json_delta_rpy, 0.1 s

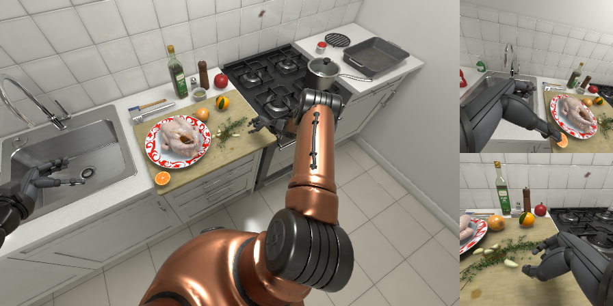R 543 -413 80, 32 67 -67, 90 -43 0, 15, tips 13 20 105, 13 59 105, 5 36 63, -8 34 56. L 455 199 359, 24 -81 -54, -94 -33 7, 81, tips 13 10 103, 18 -89 104, 3 -89 105, -11 -90 102. Camera 42 -34 826, 48 -26 -84, -48 -88 0

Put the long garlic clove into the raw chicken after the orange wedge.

{"right": {"grip": 0.19}}
